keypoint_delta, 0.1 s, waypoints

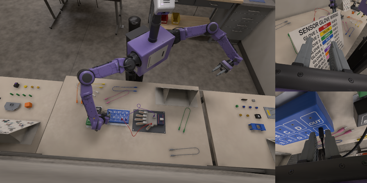R -190 1083 346, 20 79 58, -95 0 32, 19. L 697 838 644, -84 24 -49, -51 0 86, 38. Base. Camera 1960, 5 88 47, 100 -6 0

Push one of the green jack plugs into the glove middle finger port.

R490440470505500499495500501 L500500501501501500501501500 B500500500
